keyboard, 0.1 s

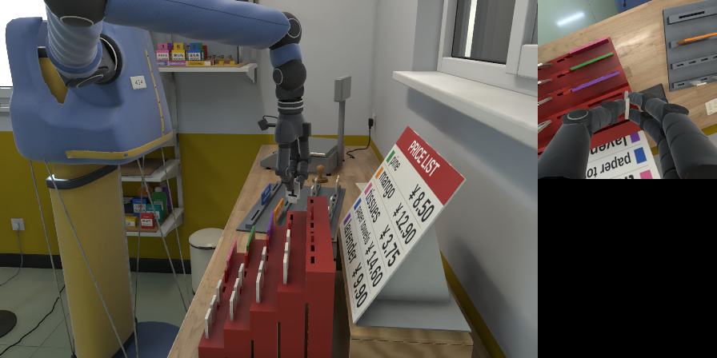R 57 342 1066, 4 100 7, 49 -8 87, 0, tips 0 -12 176, 15 10 178, -15 10 178. Base. Camera 586, 0 30 95, 100 1 0

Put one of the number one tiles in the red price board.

> a1 r3 s8 e4
